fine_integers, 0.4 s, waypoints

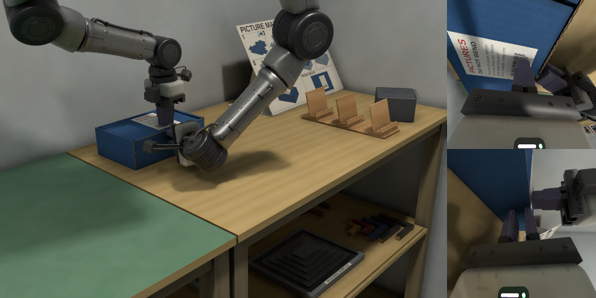R 285 -131 59, 99 0 -12, 12 5 99, 15. L 347 -131 87, 1 0 -100, -93 -38 -1, 0. Base. Camera -808 293 488, 83 -42 -37, -46 -89 -2
28520,-13104,5935,12612,13238,11128,1537,34706,-13053,8685,-26015,17504,-66,0,0,0,0

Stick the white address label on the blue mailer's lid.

24959,-17320,7004,12724,13135,10968,5744,36772,-12227,16377,-26059,17526,-46,4365,11,-25,0
